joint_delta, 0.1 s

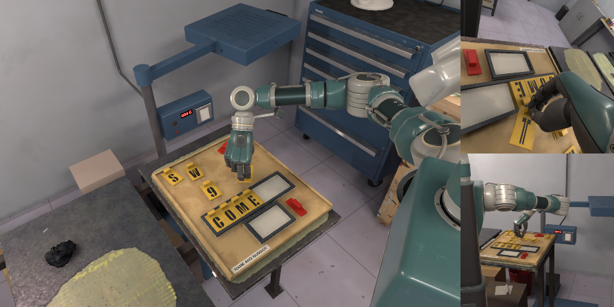R joints 61 58 -70 80 114 -84 -93, 488 -262 86, -2 0 -100, -32 95 1, 0, tips 15 41 122, 23 50 124, 6 55 124, -10 40 58, -21 40 53. Torso joints 719. Camera 172 328 808, 38 -62 -69, -87 -50 -4

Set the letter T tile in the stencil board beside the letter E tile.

R451583521602492672720500t501510496i499496498m500494497r500500500l500501499
